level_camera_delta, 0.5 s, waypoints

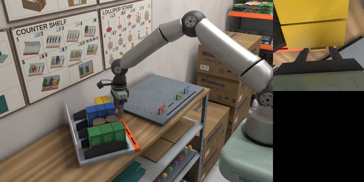R -108 643 1054, -9 100 -4, -36 0 93, 64. Base. Camera 688, -1 45 89, 100 3 0

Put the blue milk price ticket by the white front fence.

R505460503500510501500
